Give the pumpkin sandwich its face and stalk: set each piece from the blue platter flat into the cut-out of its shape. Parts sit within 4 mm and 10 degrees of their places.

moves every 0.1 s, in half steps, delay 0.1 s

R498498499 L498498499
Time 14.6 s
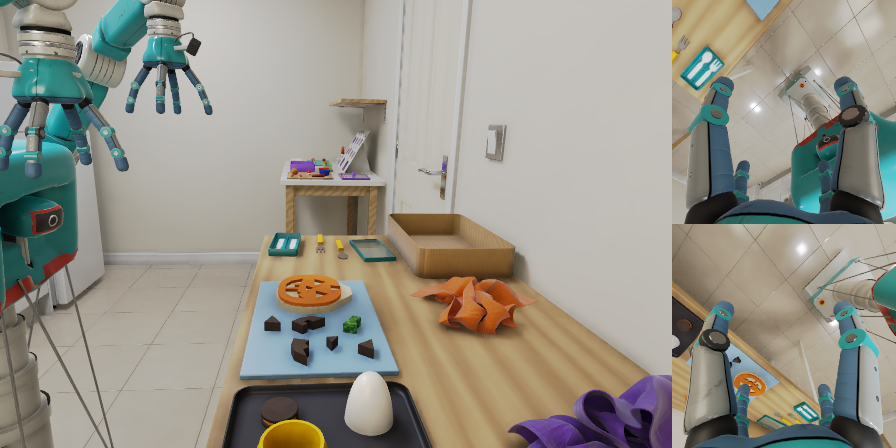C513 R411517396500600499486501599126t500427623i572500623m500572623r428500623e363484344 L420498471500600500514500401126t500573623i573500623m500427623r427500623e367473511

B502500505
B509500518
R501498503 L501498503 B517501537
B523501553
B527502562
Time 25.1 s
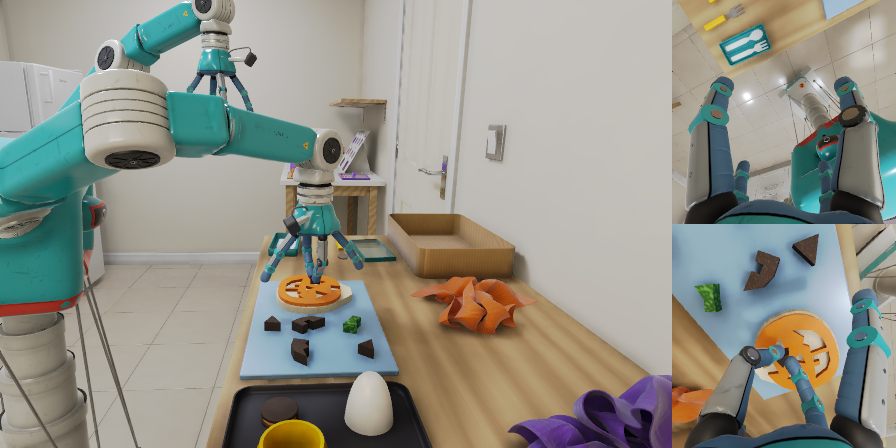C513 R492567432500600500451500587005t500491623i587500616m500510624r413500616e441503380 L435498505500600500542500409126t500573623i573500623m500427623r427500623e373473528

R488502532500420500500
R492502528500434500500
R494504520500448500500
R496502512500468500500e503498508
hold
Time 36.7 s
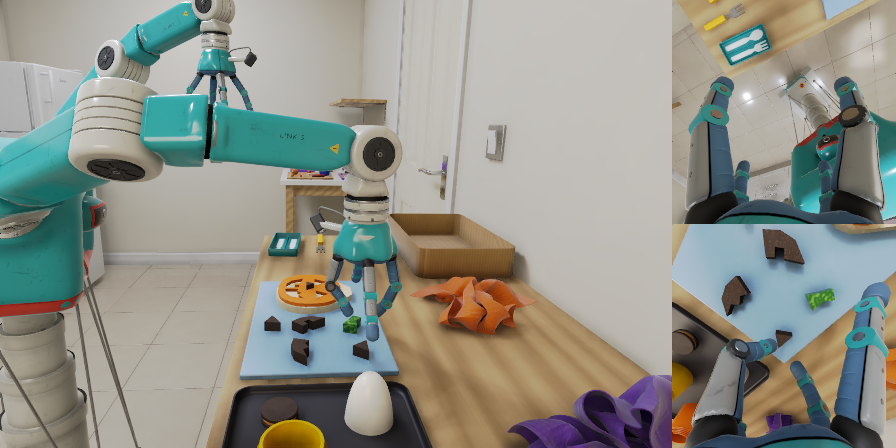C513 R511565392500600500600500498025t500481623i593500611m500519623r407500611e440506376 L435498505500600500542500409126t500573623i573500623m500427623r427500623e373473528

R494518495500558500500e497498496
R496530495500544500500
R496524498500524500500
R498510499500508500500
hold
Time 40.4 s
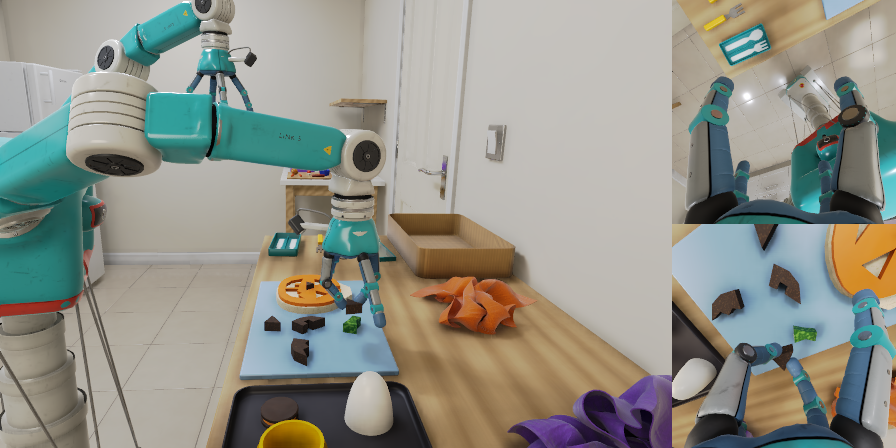C513 R507566404500600500588500548012t500488623i587500615m500513624r413500616e439505376 L435498504500600500542500409126t500573623i573500623m500427623r427500623e373473528

R481496540500412500500
R481498540499412502500e503496508
R482498538499412502500r501500500e503496508
R483498541500412500500e502498505
R484500539500412500500e505502507
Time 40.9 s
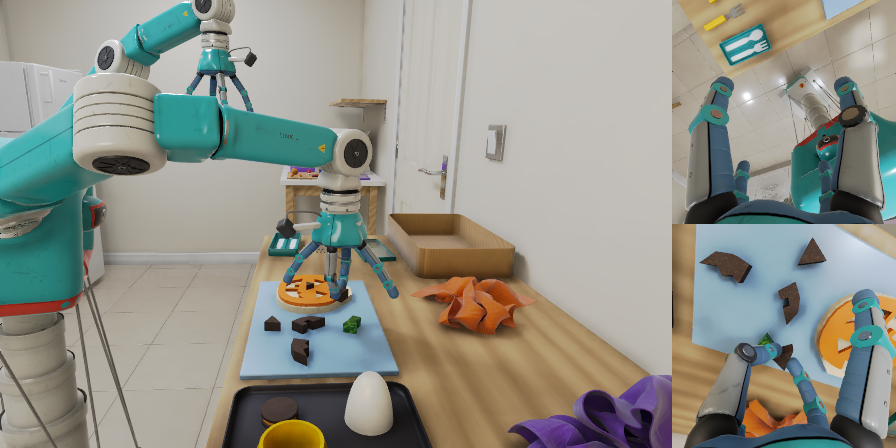C513 R502566415500600499524501597012t500488623i586500615m500513624r413500615e440505377 L435498505500600500542500409126t500573623i573500623m500427623r427500623e373473528

R484500539500412500500e506500510
R484500539500414500500
R483498541500412500500
R482500538500414500500
R484502535501422498500
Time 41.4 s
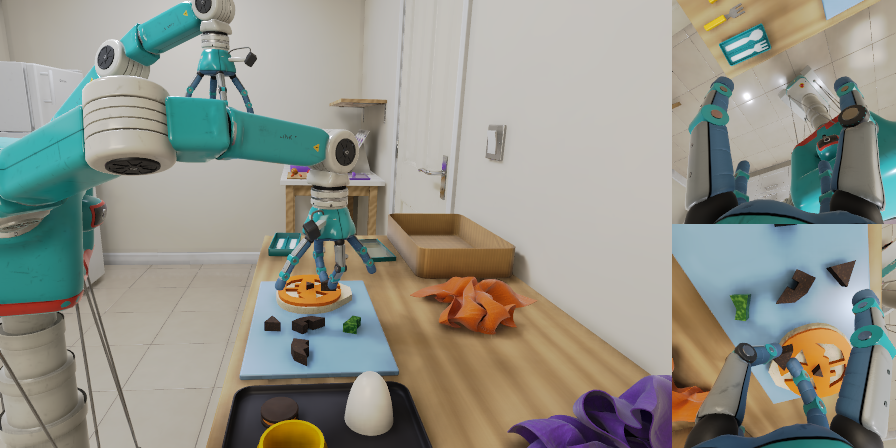C513 R498567426500600500445500583012t500488623i586500615m500513624r414500616e441505379 L435498505500600500542500409126t500573623i573500623m500427623r427500623e373473528

R487502529498432499500e504500509
R490502524498448499500e505498512
R492502516500464500500e503500506
R495502506500482500500
hold
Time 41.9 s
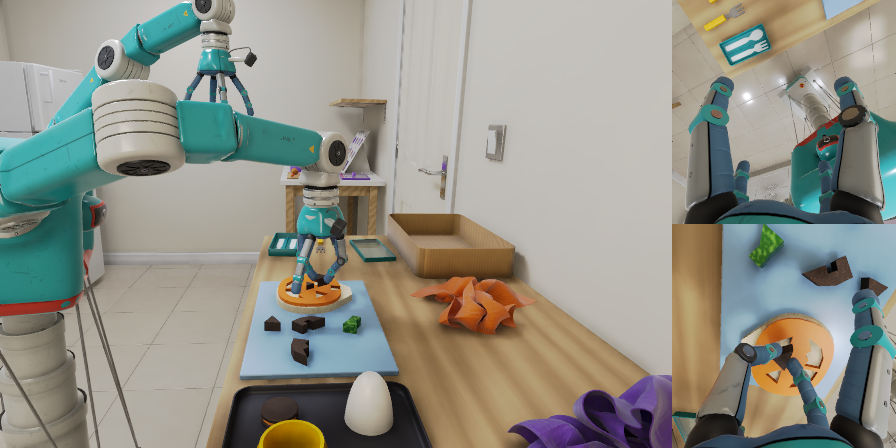C513 R495568433501600499409501541012t500488623i586500615m500513624r414500616e443506382 L435498505500600500542500409126t500573623i573500623m500427623r427500623e373473528

hold
R498504499500500500500
R496514498
R496516498
R498512499
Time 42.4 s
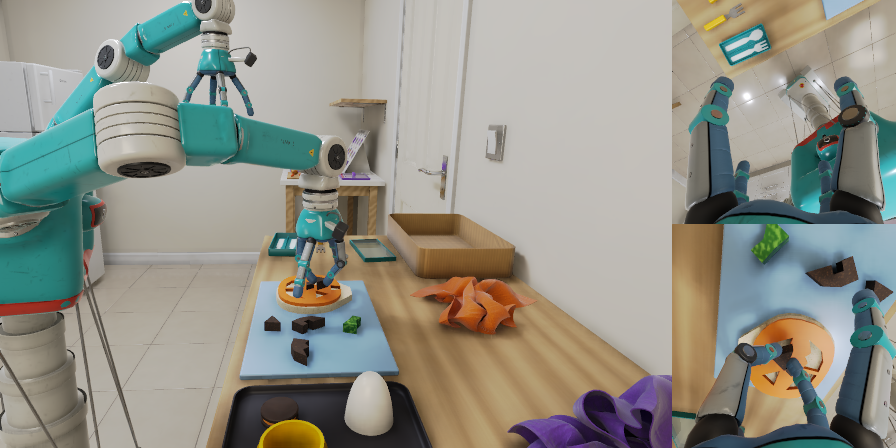C513 R495570433501600499408501538012t500488623i586500615m500513624r414500616e443506382 L435498504500600500542500409126t500573623i573500623m500427623r427500623e373473528

R498510499
R498508499
R498506499
hold
hold
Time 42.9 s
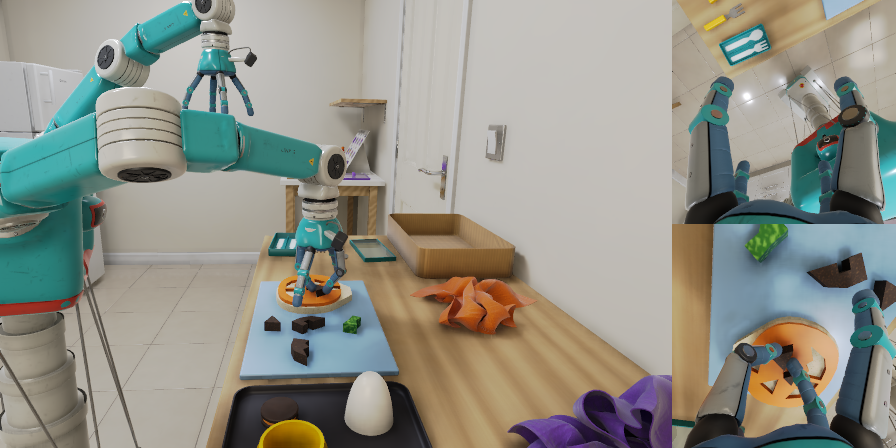C513 R495574433501600499408501538012t500488623i586500615m500513624r414500616e443508381 L435498504500600500542500409126t500573623i573500623m500427623r427500623e373473528

R500498500
hold
R498498499500498500500
hold
R498496499
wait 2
Rt500502499m500496498
Rt500501500m500499500
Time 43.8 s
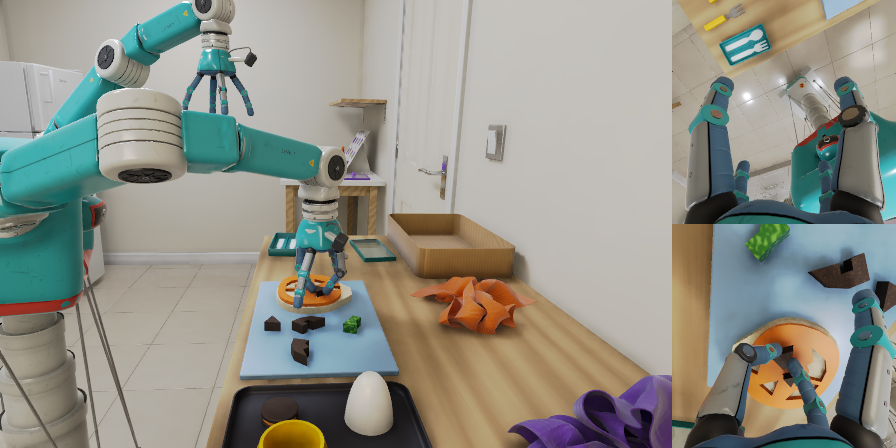C513 R495574433501600499407501538012t500488623i586500615m500513624r414500616e444508381 L435498505500600500542500409126t500573623i573500623m500427623r427500623e373473528

Rt500498500m500502500
Rt500497500m500503500
Rt500496500m500504500
Ri501500499r499500499
Ri505500497m500502500r494500496
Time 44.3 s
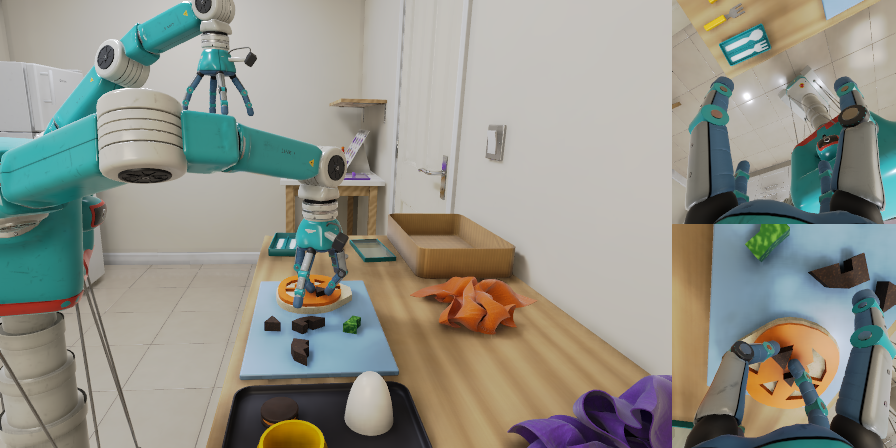C513 R495574433501600499407501538019t500484623i586500615m500516624r414500616e444508381 L435498504500600500542500409126t500573623i573500623m500427623r427500623e373473528

Ri507500495r492500495
R498490499i507500495r493500495
R497480501i505500496r496500496
R497470489501510498500r498500498
R494466472500528500500i502500498r498500498
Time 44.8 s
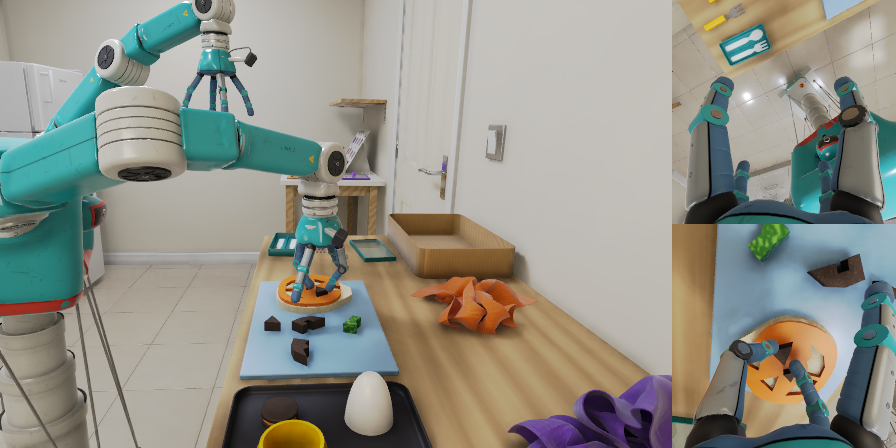C513 R495571433501600499408501538021t500483623i594500610m500517624r407500612e443507381 L435498505500600500542500409126t500573623i573500623m500427623r427500623e373473528

R494470452500548500500r498500498
R491478435502566501500e469488459
R489488422502578501500r498500498e465490455
R487494417500584500500r496500496
R488498415500586500500
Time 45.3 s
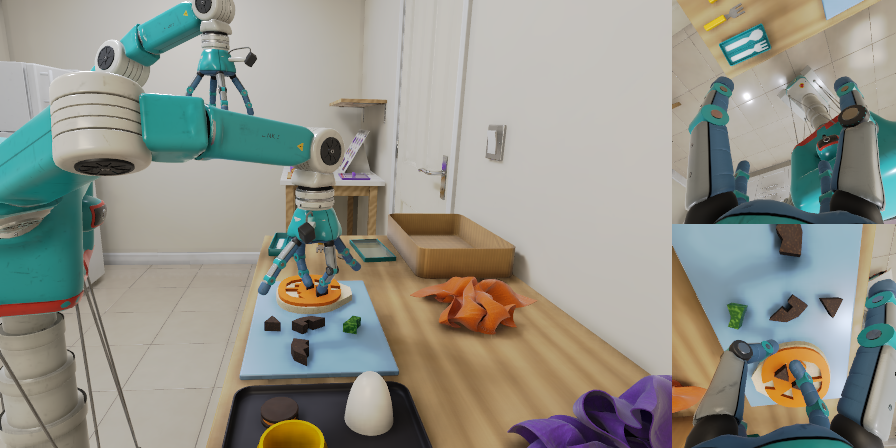C513 R493566417500600500442501582021t500483623i596500608m500517624r409500613e437505372 L435498505500600500542500409126t500573623i573500623m500427623r427500623e373473528

R488500415502586501500
R488504419502582501500
R490508425500576500500
R489512438500564500500
R493516453500548500500
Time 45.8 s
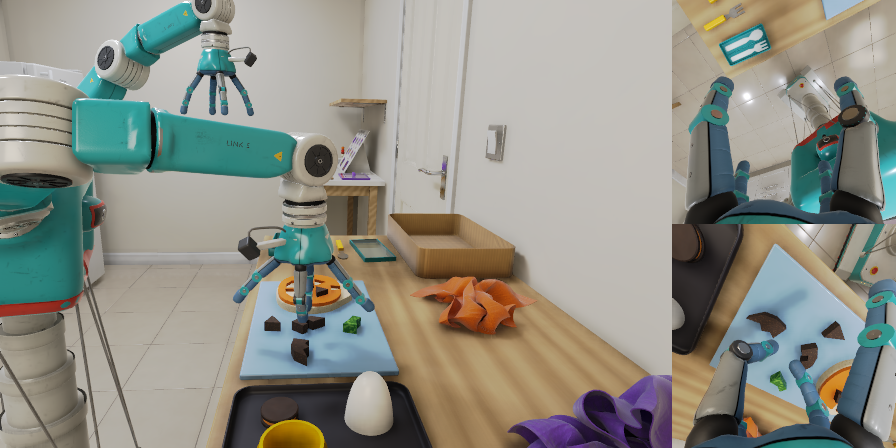C513 R490568396500600500514500599021t500483623i596500608m500517624r408500612e427507361 L435498504500600500542500409126t500573623i573500623m500427623r427500623e373473528

R495514470500530500500
R498506487
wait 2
R498498499500500500500
Rt500497500m500503500
R498500499t500489500m500511500
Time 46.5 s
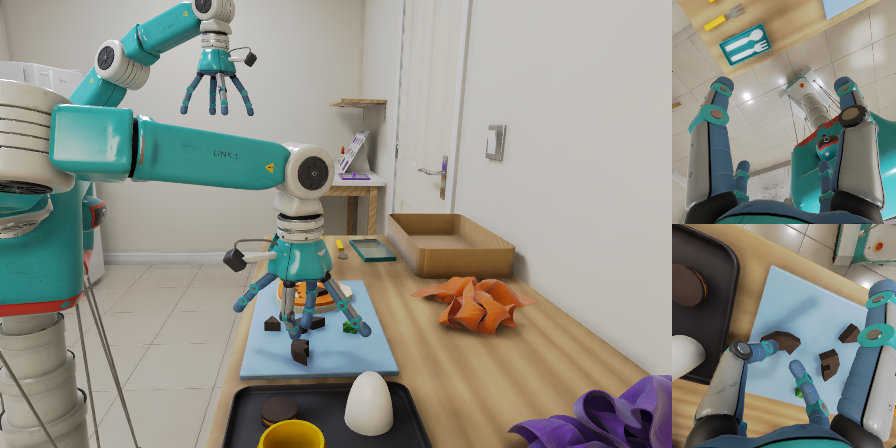C513 R490571390500600500533500595021t500483623i596500608m500517624r408500612e424508358 L435498504500600500542500409126t500573623i573500623m500427623r427500623e373473528

R498504499
R499508497
R498512499
R498518499
R498522499
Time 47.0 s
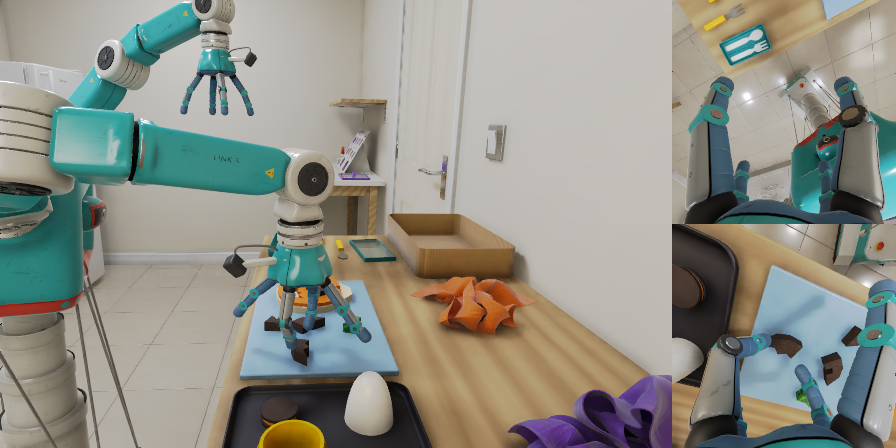C513 R490573390500600500533500595042t500472623i596500608m500528624r408500612e424508358 L435498504500600500542500409126t500573623i573500623m500427623r427500623e373473528

R498516499
R500510500
hold
hold
hold
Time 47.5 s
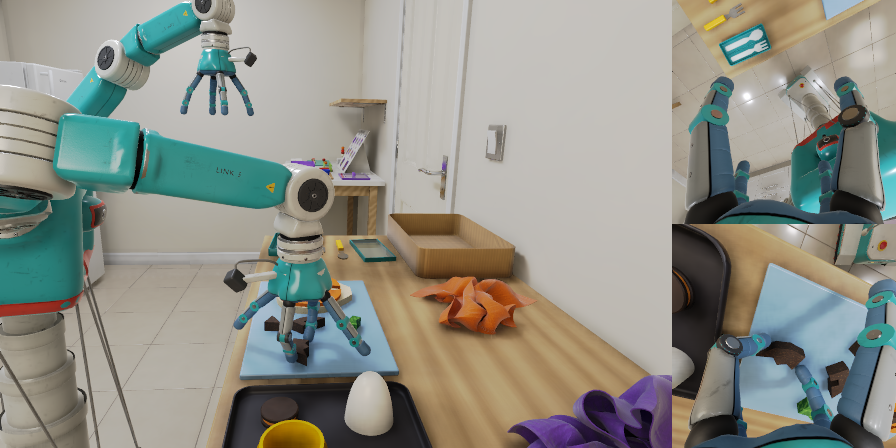C513 R490577390500600500533500595043t500472623i596500608m500528624r408500612e425509358 L435498504500600500542500409126t500573623i573500623m500427623r427500623e373473528

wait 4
R498496499t500506500m500493500
hold
Rt500506499m500493499
Rt500506499m500493499
Rt500503499m500495498
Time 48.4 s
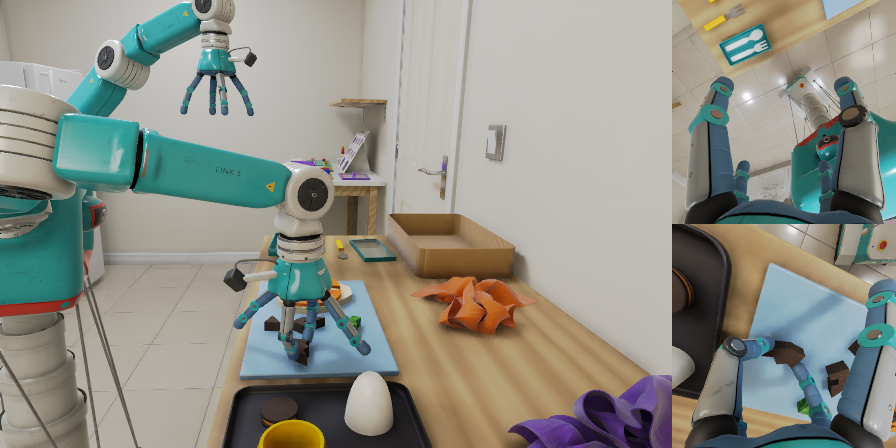C513 R490577390500600500533500595032t500477623i596500608m500523624r408500612e425509358 L435498504500600500542500409126t500573623i573500623m500427623r427500623e373473528

Rt500504498i499500502m500493497r498500498
R500492500i498500502r499500499
R500486500i496500503r500500499
R496472512500498500500t500504499i495500504m500495498r499500500e500488504
R492454532500494500500i495500504
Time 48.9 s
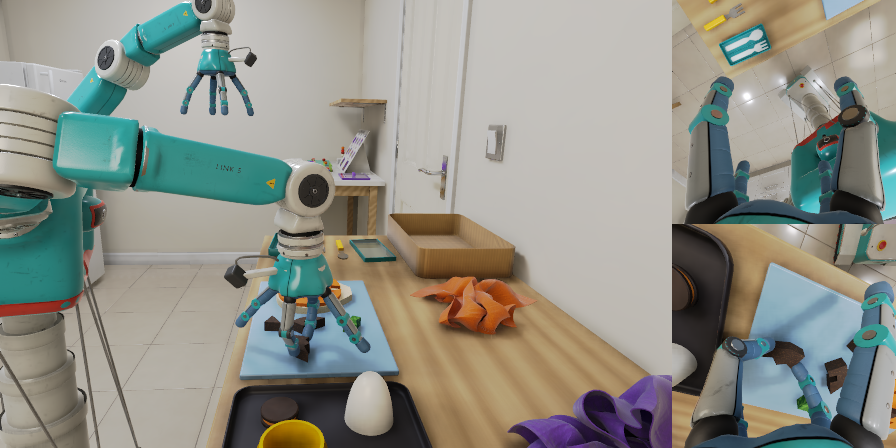C513 R490575390500600500532500595030t500478623i593500611m500521623r410500614e425509358 L435498504500600500542500409126t500573623i573500623m500427623r427500623e373473528

R490450562500488500500
R488464588500484500500i496500503r501500500
R486480601500482500500r503500502
R486490605500480500500
R485496607500480500500i498500501r503500502e538484552
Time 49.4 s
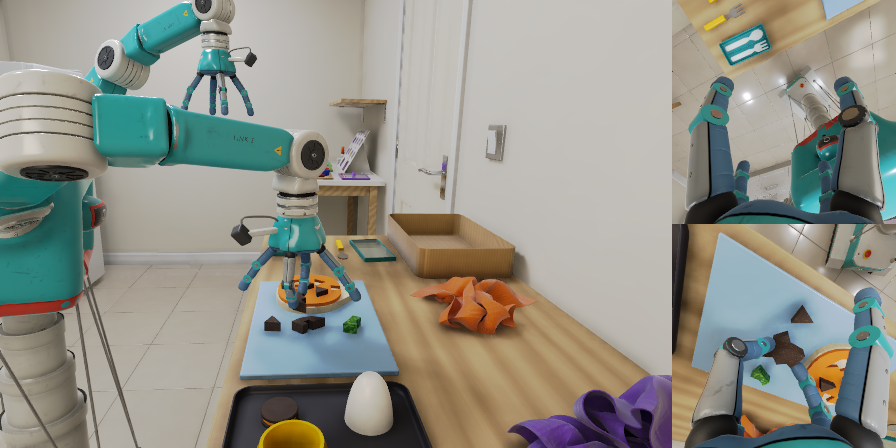C513 R487567411500600500520500598030t500478623i588500615m500522623r411500614e429505363 L435498505500600500542500409126t500573623i573500623m500427623r427500623e373473528

R485500607502480501500e537484555
R486502592502482501500
R489506564500488500500
R493506535501494498500
R495502513
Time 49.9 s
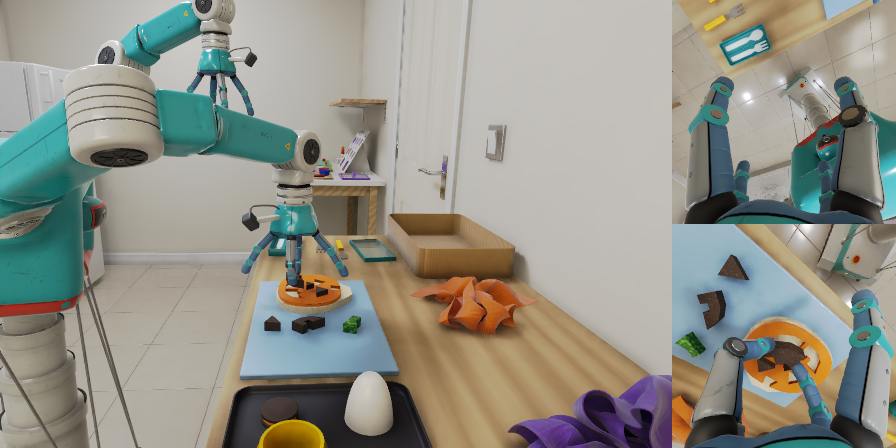C513 R483568434500600500505500600030t500478623i586500616m500522623r413500616e438503376 L435498505500600500542500409126t500573623i573500623m500427623r427500623e373473528

hold
hold
hold
R499506497500502500500
R500514496500504500500
R499514497
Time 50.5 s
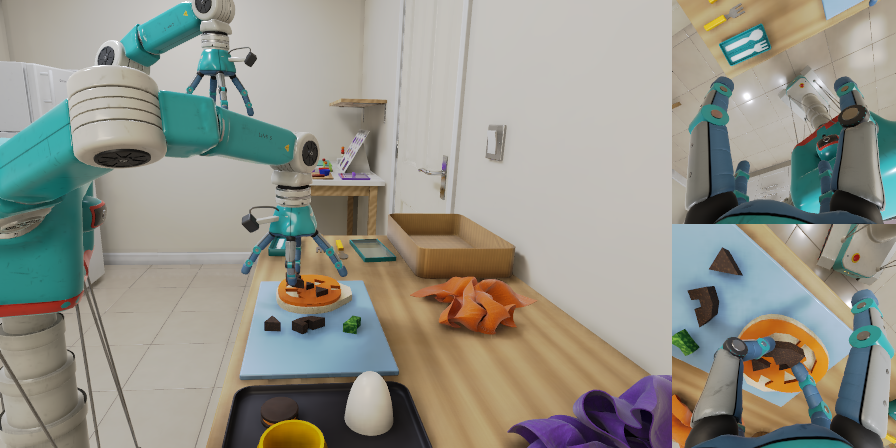C513 R483569435500600500505500600030t500478623i586500616m500522623r413500616e439503377 L435498505500600500542500409126t500573623i573500623m500427623r427500623e373473528

R498510499
R498510499
R498510499
R498506499
R497502501
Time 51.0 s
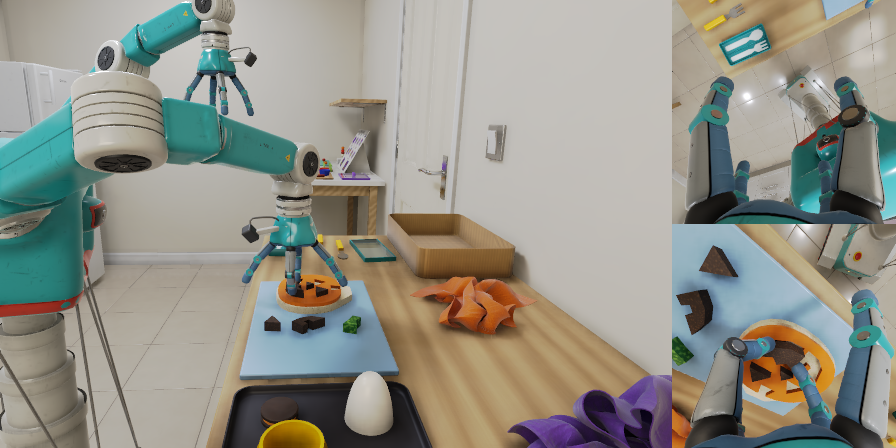C513 R483573435500600500506500600030t500478623i586500616m500522623r413500616e440504377 L435498504500600500542500409126t500573623i573500623m500427623r427500623e373473528

R497500501
hold
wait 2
Rt500502499m500498499
Rt500499500m500499500
Rt500498500m500501500
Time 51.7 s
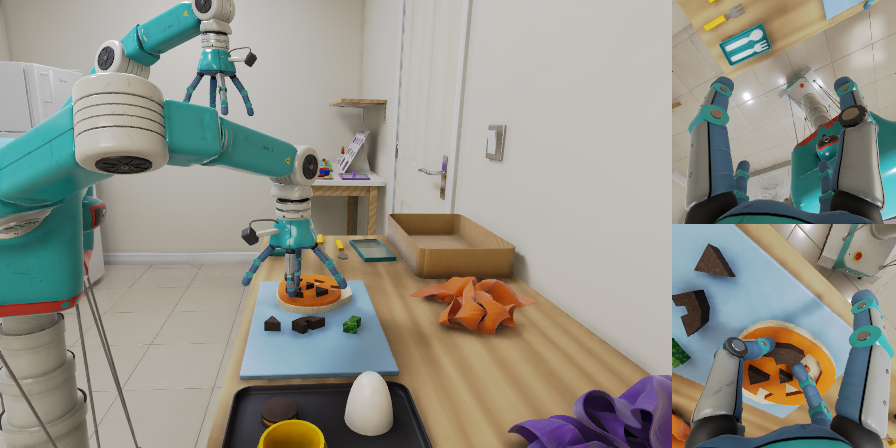C513 R483574435500600500506500600030t500478623i586500616m500522623r413500616e440505377 L435498505500600500542500409126t500573623i573500623m500427623r427500623e373473528

Rt500497500m500503500
Rt500497500m500504500
Ri501500499r499500499
Ri506500496r495500496
Ri507500496r493500495
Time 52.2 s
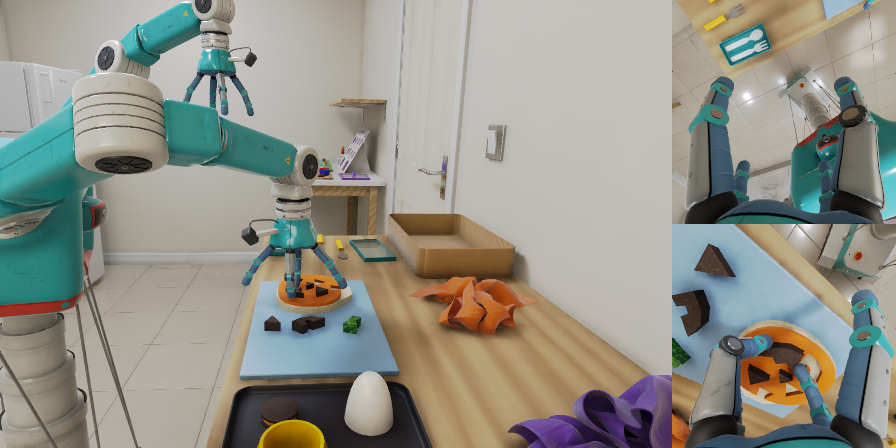C513 R483574435500600500506500600038t500474623i586500616m500525623r413500616e440505377 L435498505500600500542500409126t500573623i573500623m500427623r427500623e373473528

R498490499i506500496
R498480499i505500496r495500497
R494472472500514500500r497500497
R483468424500540500500
R473482387500558500500r499500499
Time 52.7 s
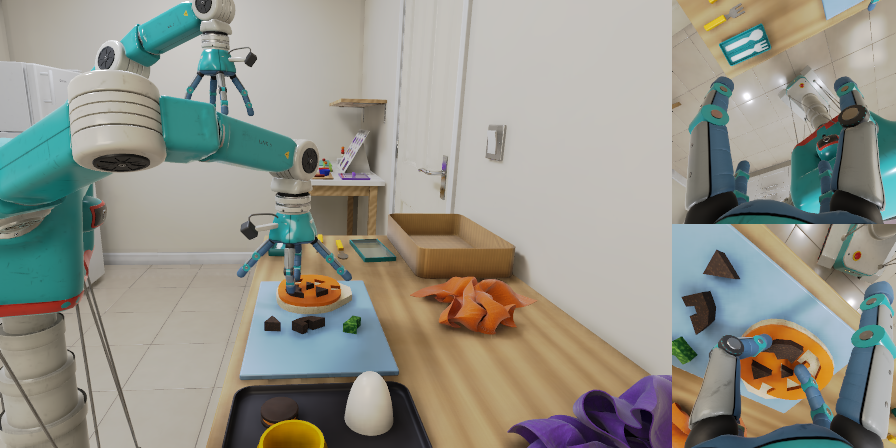C513 R483570433500600500510500600040t500473623i595500610m500526623r405500609e438504375 L435498505500600500542500409126t500573623i573500623m500427623r427500623e373473528

R471504379500562500500i501500499r497500497
R478514407500548500500
R491508457500522500500
hold
R499498502
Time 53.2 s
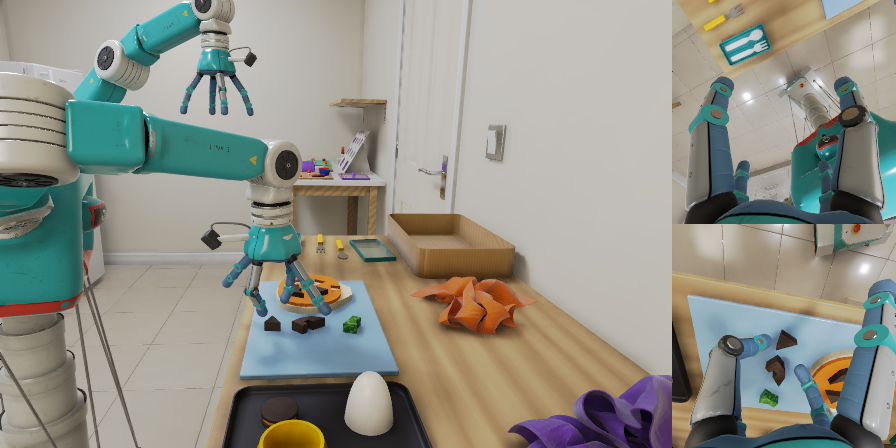C513 R478570408501600500551499586040t500473623i596500609m500526623r406500611e424506358 L435498504500600500542500409126t500573623i573500623m500427623r427500623e373473528

hold
hold
R496508498t500505500m500495500r497500497
R496518498t500506500m500494500e501496503
R496522498t500506500m500494500
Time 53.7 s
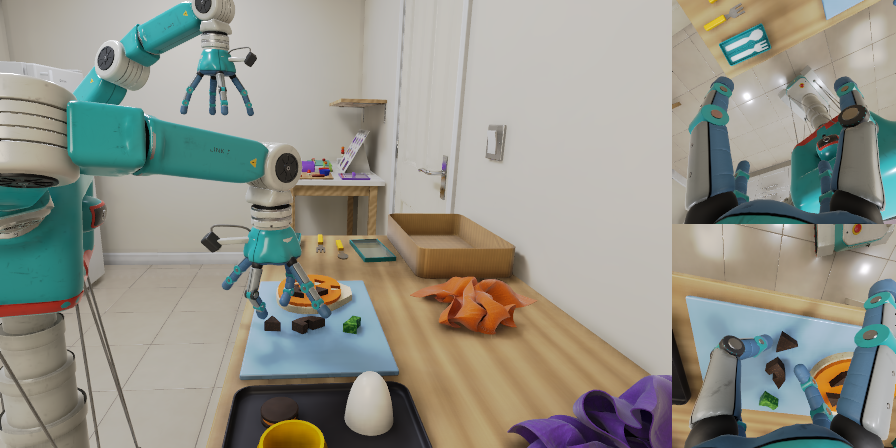C513 R478572408500600500550500586035t500476624i596500608m500524624r407500611e425506359 L435498505500600500542500409126t500573623i573500623m500427623r427500623e373473528

R498520499t500503499m500495499r497500498
R498518499t500508497i497500503m500489496r499500499
R498512499t500501500i501500500m500499500r497500497
Rr498500498
R498498499500500500500i501500499
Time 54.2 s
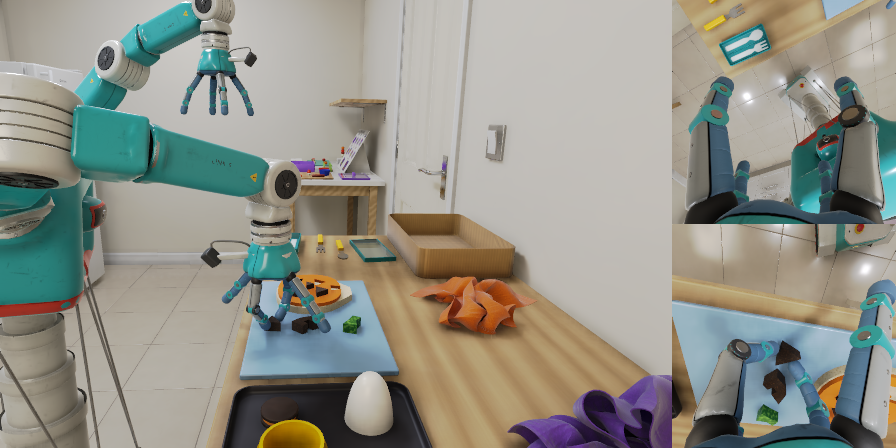C513 R477577408500600500550500586020t500483622i596500609m500516622r405500609e425506359 L435498504500600500542500409126t500573623i573500623m500427623r427500623e373473528

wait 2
Rt500505500m500495500
hold
Rt500505500m500494500
Rt500505500m500494500
Rt500505500m500494500
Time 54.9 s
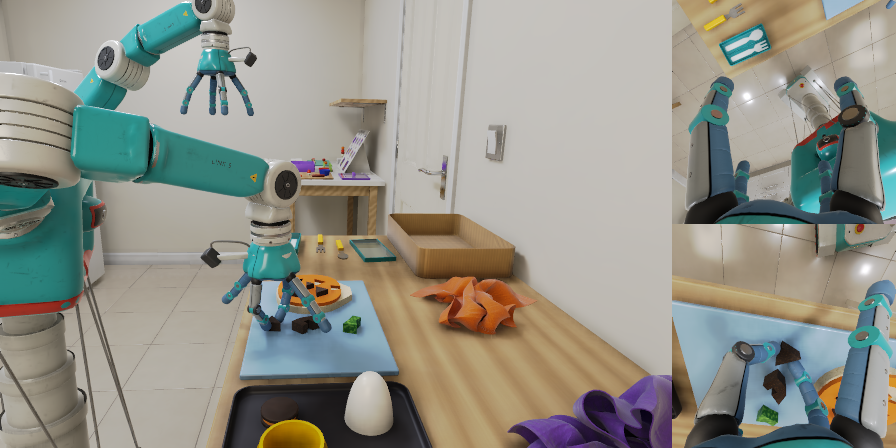C513 R477577408500600500550500586016t500486623i595500609m500515623r404500609e425507359 L435498504500600500542500409126t500573623i573500623m500427623r427500623e373473528

Rt500502499i501500499m500496498
Rt500503497i499500501m500494496r503500503
Ri498500502r505500504
R500494500t500506498i497500502m500493497r505500504
R500486500i497500502r504500503
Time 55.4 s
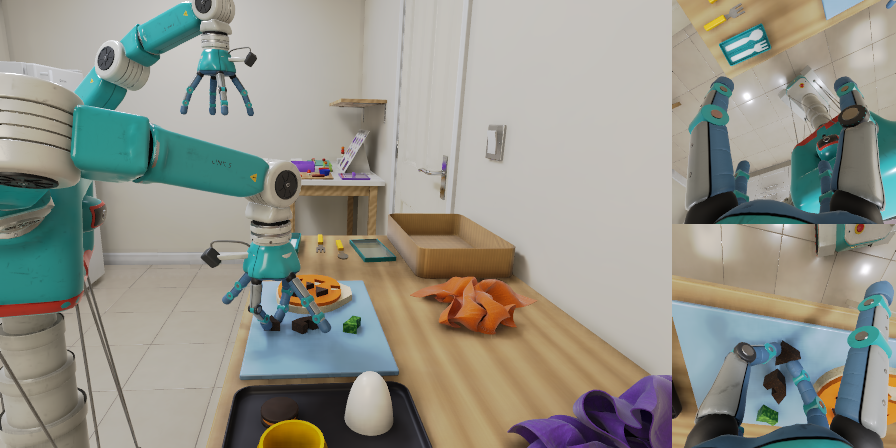C513 R477577408500600500550500586012t500487623i594500610m500512623r406500610e425507359 L435498504500600500542500409126t500573623i573500623m500427623r427500623e373473528

R502470505500490500500r505500503
R504454513500472500500i496500503m500492497r504500503
R508452527500450500500
R515464537500430500500
R518478543500418500500i497500502r501500501
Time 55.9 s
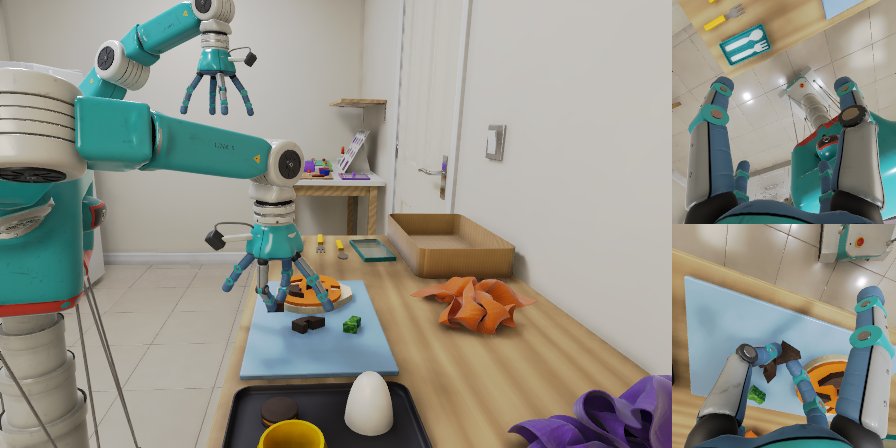C513 R479569411500600500532500595011t500488624i589500614m500512624r412500615e426505361 L435498504500600500542500409126t500573623i573500623m500427623r427500623e373473528

R519488546498412499500
R518494548498408499500e532492539
R518496548500406500500
R520496549500408500500
R518498548500408500500
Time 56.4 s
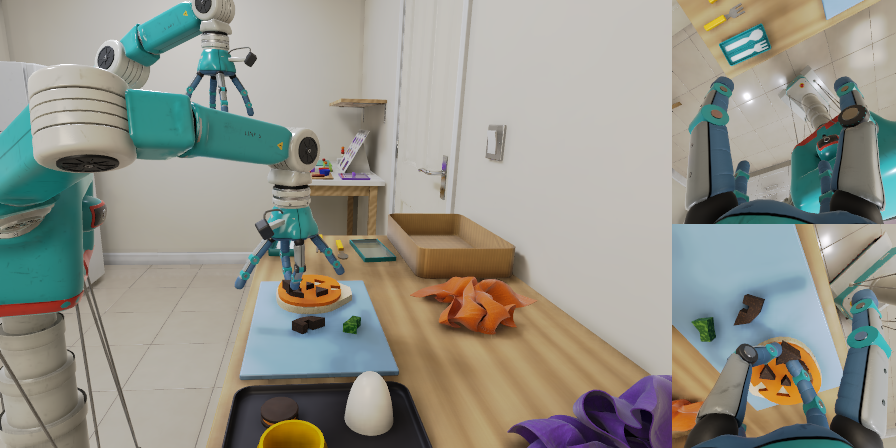C513 R484566424500600500452500588011t500488624i586500616m500512624r413500616e435503370 L435498505500600500542500409126t500573623i573500623m500427623r427500623e373473528

R518498548501408498500
R518498548501408498500e526502541
R519500546499406497500e527504543
R520498549499406497500e525508542
R519502546500412500500e523510542
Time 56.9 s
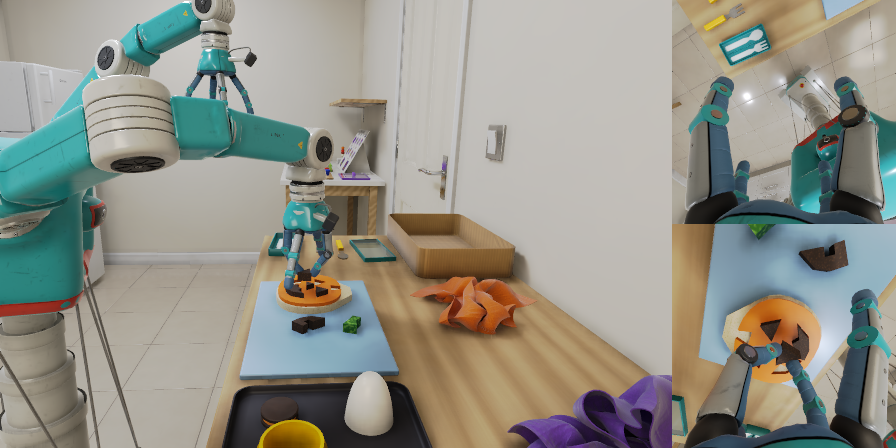C513 R489567437500600500402500520011t500488624i586500616m500512624r413500616e442505381 L435498504500600500542500409126t500573623i573500623m500427623r427500623e373473528

R516502542500420500500e522510541
R512502533500432500500e518510534
R509504525500448500500
R506504514501468498500
R500502504501486498500
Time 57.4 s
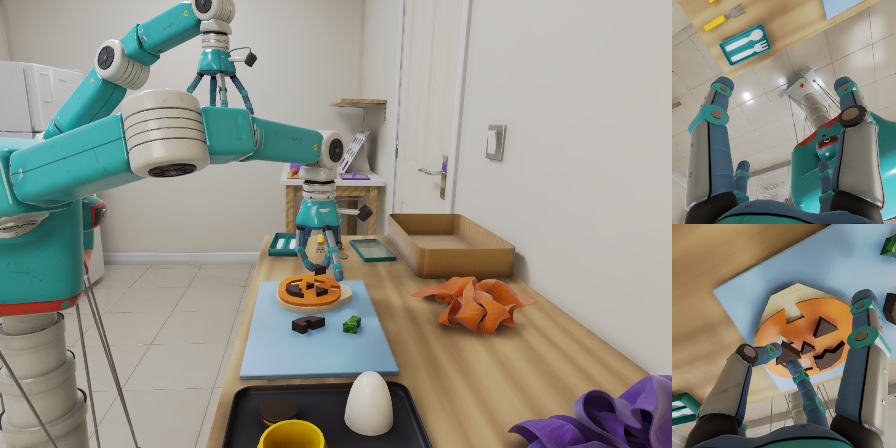C513 R494568448500600500412500453011t500488624i586500616m500512624r413500616e447508391 L435498505500600500542500409126t500573623i573500623m500427623r427500623e373473528

R498496499
hold
hold
R497504501
R495512502
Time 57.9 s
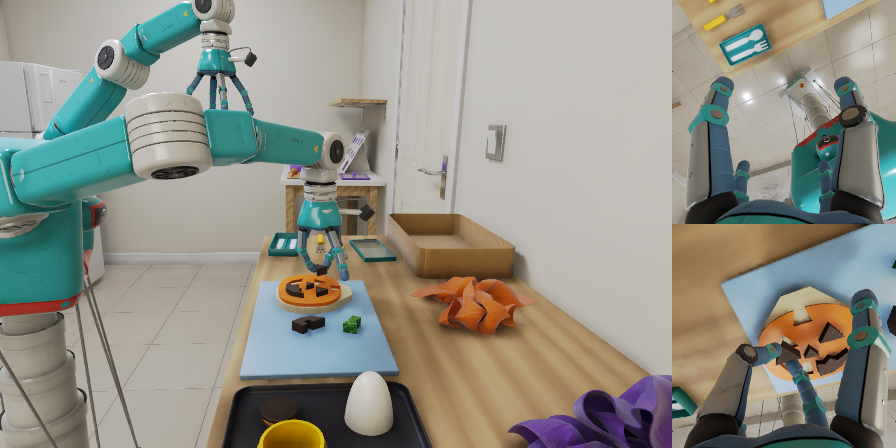C513 R494569449500600501415500448011t500488624i586500616m500512624r413500616e448508391 L435498505500600500542500409126t500573623i573500623m500427623r427500623e373473528

R496514500
R498510499
R498510499
R498510499
R498506499
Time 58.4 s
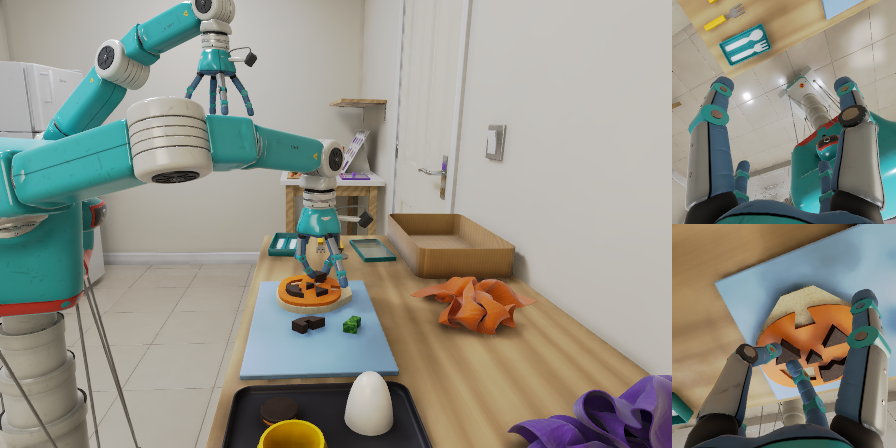C513 R493572449500600501415501448011t500488624i586500616m500512624r413500616e448510391 L435498505500600500542500409126t500573623i573500623m500427623r427500623e373473528

R498502499
hold
hold
hold
Rt500503499m500496499
Rt500499500m500499500
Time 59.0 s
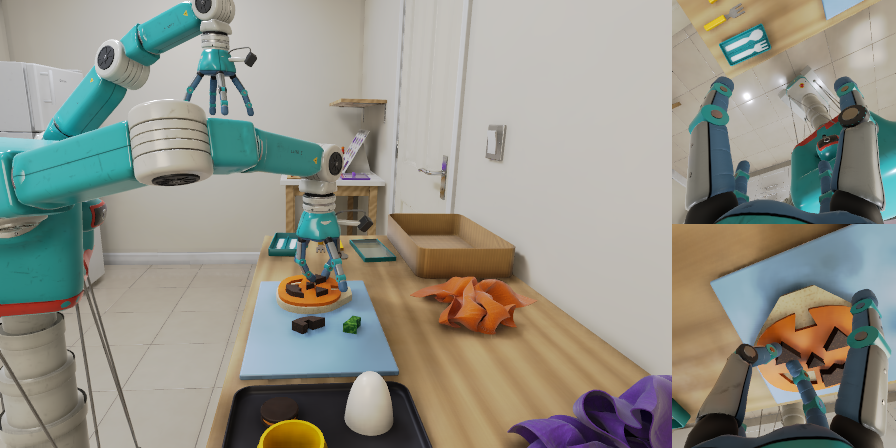C513 R493574449500600501415500448011t500488624i586500616m500512624r413500616e448510391 L435498505500600500542500409126t500573623i573500623m500427623r427500623e373473528

Rt500498500m500501500
Rt500497499m500503499
Rt500497499m500504499
Rt500496500i503500498m500505500r497500498
Rt500498500i506500496m500503500r494500496
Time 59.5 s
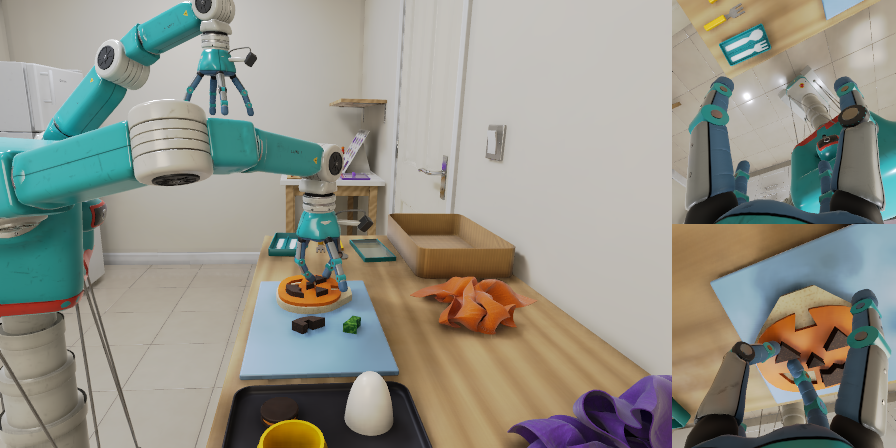C513 R493574449500600501415500448017t500485623i586500616m500515624r413500616e448510391 L435498505500600500542500409126t500573623i573500623m500427623r427500623e373473528

Ri508500494r493500495
R497492501i506500495r495500495
R497480501r496500497
R503470486500510500500i503500498
R514464460500526500500r498500498
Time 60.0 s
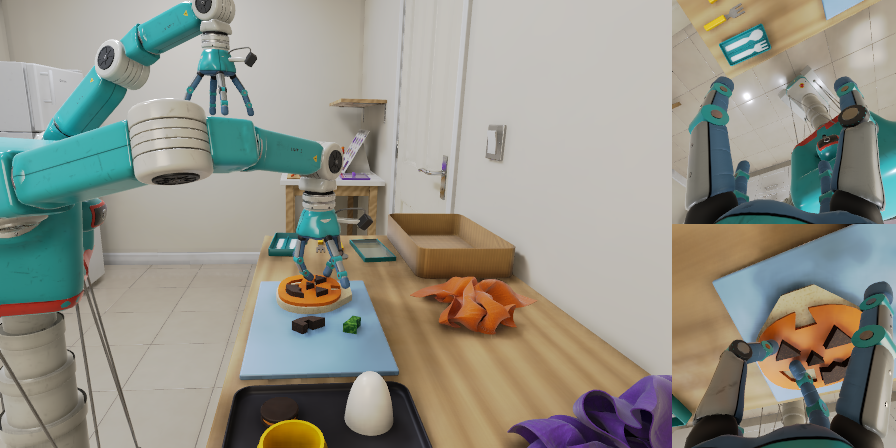C513 R493572449500600501415500448022t500483623i594500610m500518624r406500610e448510391 L435498505500600500542500409126t500573623i573500623m500427623r427500623e373473528

R526470428500548500500e483486468
R537480400500570500500e482492461
R545492384500582500500i501500499e482500461
R547502376499584502500i502500498e485506468
R540510392499574502500
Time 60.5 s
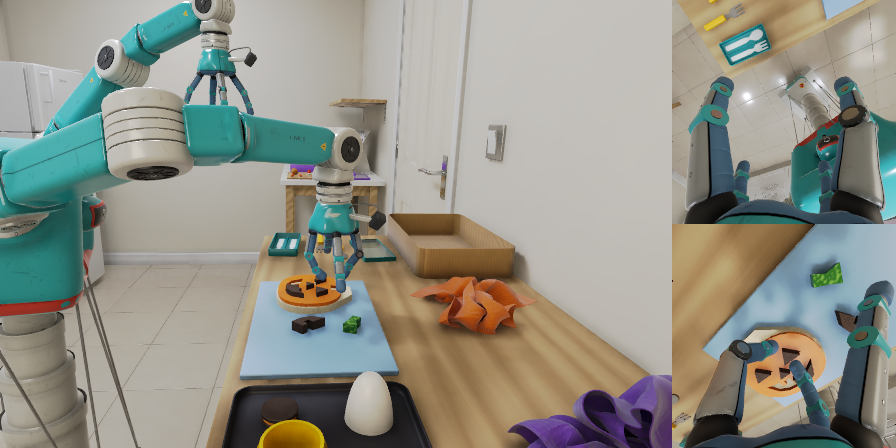C513 R502566428500600501400500496022t500483623i595500610m500518624r404500609e444508383 L435498505500600500542500409126t500573623i573500623m500427623r427500623e373473528

R528520424498554499500
R516518456498530499500
R505508482
R500500496500502500500
hold
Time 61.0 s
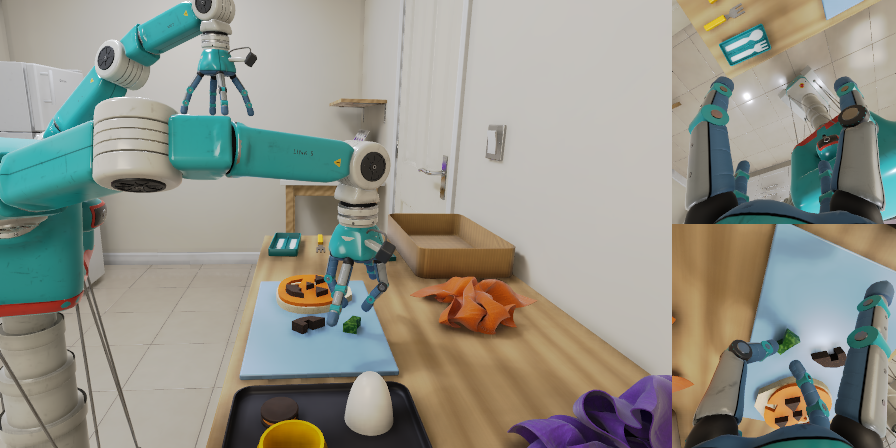C513 R509570411500600500407500538022t500483623i595500610m500518624r404500608e443510379 L435498504500600500542500409126t500573623i573500623m500427623r427500623e373473528

hold
R496506503
R494516503
R495524502500502500500
R498524499
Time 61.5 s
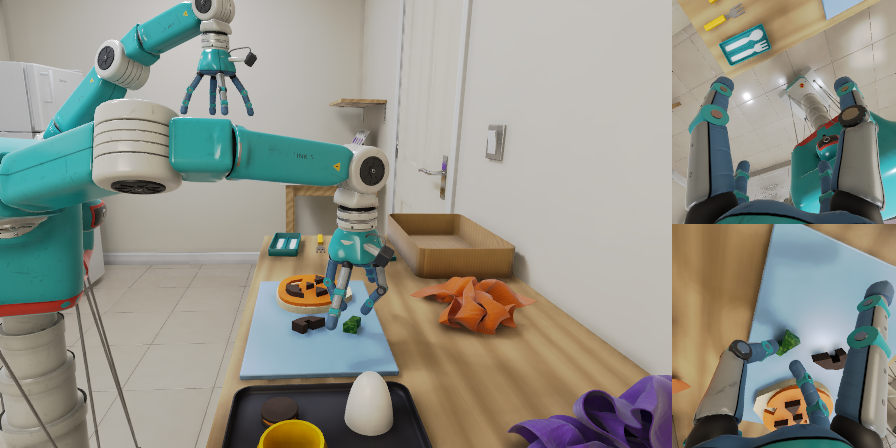C513 R509573411500600500407500538022t500483623i595500610m500518624r404500608e443511379 L435498505500600500542500409126t500573623i573500623m500427623r427500623e373473528

R498518499
R497510501
hold
hold
hold
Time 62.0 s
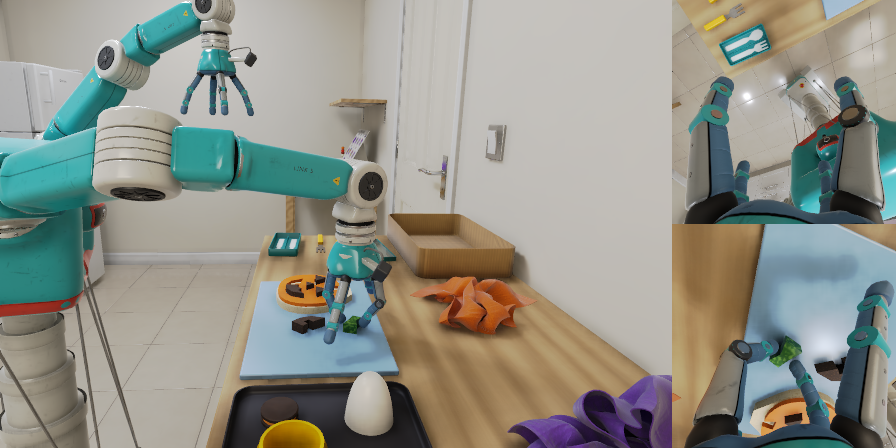C513 R509577411499600500408500539022t500483623i595500610m500518624r404500608e444513379 L435498505500600500542500409126t500573623i573500623m500427623r427500623e373473528

Rt500505500m500494500
hold
Rt500505500m500494500
Rt500505500m500493499
Rt500505500m500493499
Rt500502499m500496498
